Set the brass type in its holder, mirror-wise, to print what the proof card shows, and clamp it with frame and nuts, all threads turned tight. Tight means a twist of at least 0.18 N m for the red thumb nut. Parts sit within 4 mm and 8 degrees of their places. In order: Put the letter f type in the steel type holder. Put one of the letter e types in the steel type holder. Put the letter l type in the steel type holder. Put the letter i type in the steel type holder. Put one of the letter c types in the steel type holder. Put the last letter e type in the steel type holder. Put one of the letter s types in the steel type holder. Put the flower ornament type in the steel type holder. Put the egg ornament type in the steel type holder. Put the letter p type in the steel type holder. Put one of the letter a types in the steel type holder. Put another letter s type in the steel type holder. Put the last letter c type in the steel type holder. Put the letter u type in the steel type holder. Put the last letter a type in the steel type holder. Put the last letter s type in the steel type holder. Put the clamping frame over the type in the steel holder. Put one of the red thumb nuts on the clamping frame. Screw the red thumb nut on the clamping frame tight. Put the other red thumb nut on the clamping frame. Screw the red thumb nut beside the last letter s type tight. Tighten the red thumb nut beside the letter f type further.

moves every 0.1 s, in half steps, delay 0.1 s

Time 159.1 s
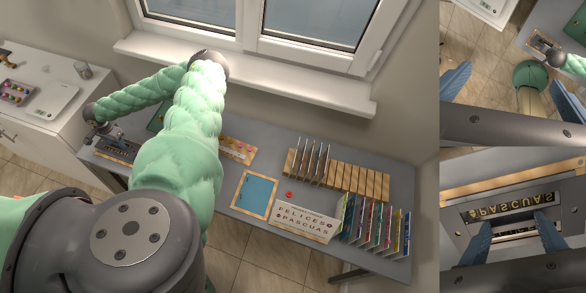C559 R377742406500600500407500538059e487626388 L320594425500600500600500493110e236556332

R504508500
R504510500
R503508498
R502504496
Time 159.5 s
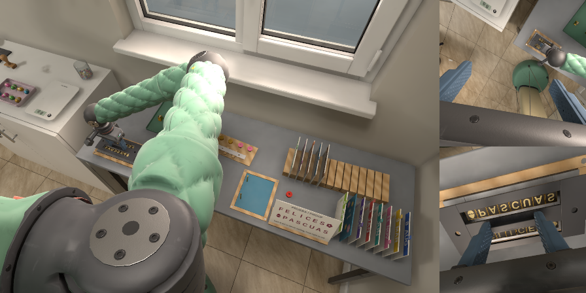C559 R377744406500600500407500538059e486627388 L319594425500600500600500493110e236556332

R502504496
R501506497
R501506497
hold
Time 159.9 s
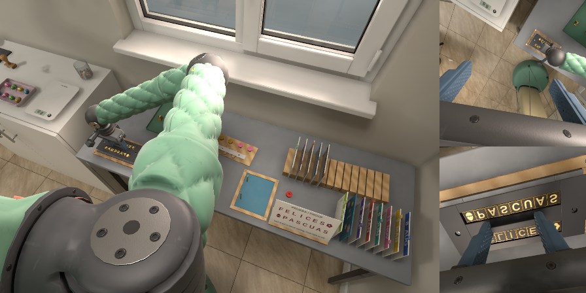C559 R377746406500600500407500538059e486628387 L320594425500600500600500493110e236556332

hold
hold
R501500497
R501506497
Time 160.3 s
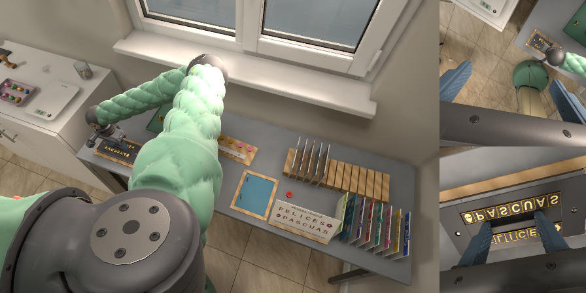C559 R377747406500600500407500538059e486629387 L320594425500600500600500493110e236556332

R501508497
R502506499
hold
hold
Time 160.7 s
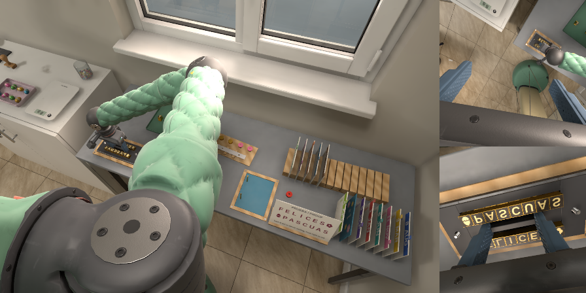C559 R377749406500600500407500538059e485630387 L320594425500600500600500493110e236556332

R502500499500502500513
hold
hold
hold
R502494496
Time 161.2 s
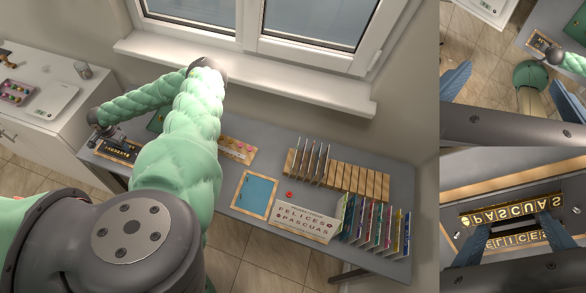C559 R377749406500600500408500538072e485630387 L320594425500600500600500493110e236556332

R502474496e494486506
R501450497
R505430497502504499500
R516426491500508500485
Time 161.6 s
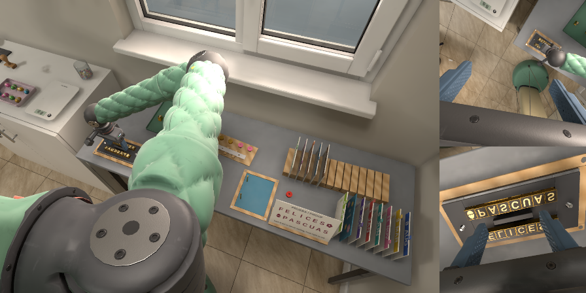C559 R377741406500600500408500540072e487625389 L319594425500600500600500493110e236556332

R543436487500510500500
R573454475500514500500e566472499
R601472468500520500500e589478491
R616484461500524500500e604488480
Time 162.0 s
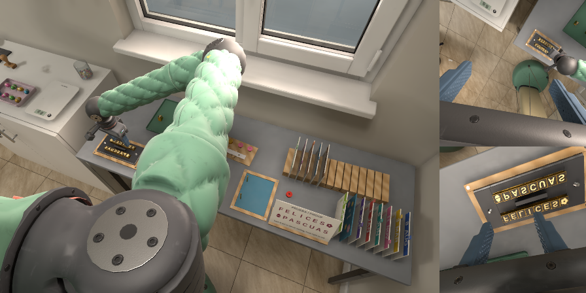C559 R388731403500600501412500547057e498619389 L320594425500600500600500493110e236556332

R626492458500528500500e610494472
R628496457499528498500
R621498458499528498500
R623498458500532500500
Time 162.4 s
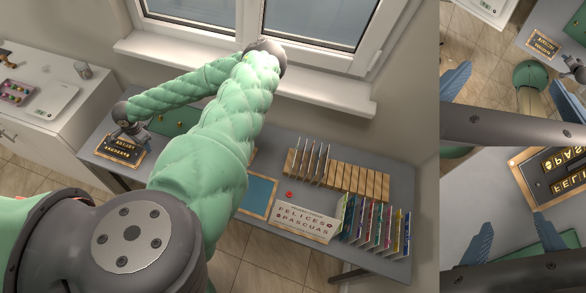C559 R414730394500600501423500564057e522616383 L320594425500600500600500493110e236557332

R621498458498532501500e607494446
R626498458498532501500e606490440
R624498459500534500500e602494433
R621500458499534498500e597494428
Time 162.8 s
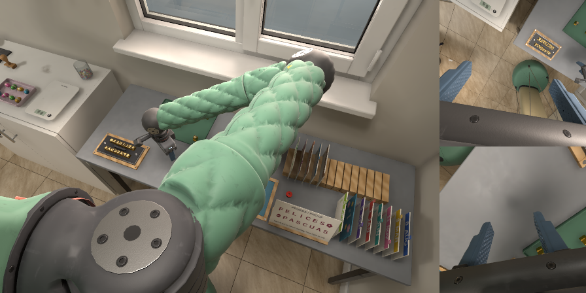C559 R440729386499600500441500580057e548614371 L320594425500600500600500493110e236557332

R626500458499536498500e598490421
R623498457500536500500e595486416
R625498456500536500500e591484409
R626498458500534500500e586480405
